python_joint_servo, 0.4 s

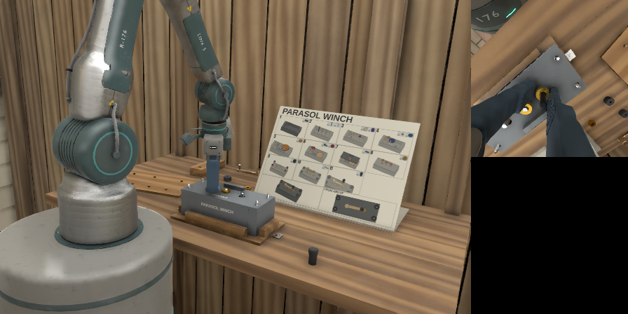R joints -3 10 141 10 25 37, 377 34 94, 8 8 -99, 69 72 11, 27. Torso joints 169. Base. Camera -350 -740 465, 70 67 -27, 70 -72 4
arm.servo_j([-0.045, 0.168, 2.460, 0.180, 0.435, 0.648])
arm.gripper.move(0.027)
torso.move(0.169)
base.move(0.000, 0.000, 0.000)

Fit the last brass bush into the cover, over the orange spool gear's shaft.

arm.servo_j([-0.048, 0.151, 2.454, 0.172, 0.458, 0.661])
arm.gripper.move(0.037)
